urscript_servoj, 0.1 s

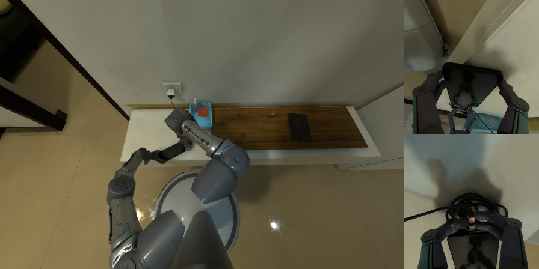R joints 95 -5 -8 91 -119 9 -40, 305 -194 5, 0 0 -100, -96 27 0, 6, tips 0 -9 84, 8 9 85, -8 9 85. L joints 72 -4 47 43 -36 -41 -170, 355 -31 14, -13 -41 -91, 98 -21 -4, 69, tips 0 41 96, 8 -41 97, -8 -37 97. Torso joints 26. Camera 22 -43 832, 29 -30 -91, -72 -69 0
servoj([1.6585, -0.0828, -0.1311, 1.5807, -2.0822, 0.1613, -0.7054]) # right
rq_move(236) # right
set_thumb([0.000, -0.009, 0.084]) # right
set_index([0.008, 0.009, 0.085]) # right
set_middle([-0.008, 0.009, 0.085]) # right
servoj([1.2579, -0.0755, 0.8142, 0.7466, -0.6243, -0.7197, -2.9616]) # left
rq_move(44) # left
set_thumb([0.000, 0.041, 0.096]) # left
set_index([0.008, -0.041, 0.097]) # left
set_middle([-0.008, -0.037, 0.097]) # left
set_torso([0.026])

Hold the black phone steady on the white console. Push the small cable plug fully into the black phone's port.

servoj([1.6848, -0.0506, -0.1200, 1.6141, -2.0883, 0.1466, -0.7344]) # right
rq_move(255) # right
set_thumb([0.000, 0.005, 0.072]) # right
set_index([0.008, -0.003, 0.078]) # right
set_middle([-0.008, -0.005, 0.077]) # right
servoj([1.2572, -0.0761, 0.8134, 0.7468, -0.6251, -0.7167, -2.9609]) # left
rq_move(89) # left
set_thumb([0.000, 0.006, 0.092]) # left
set_index([0.008, -0.008, 0.095]) # left
set_middle([-0.008, -0.014, 0.095]) # left
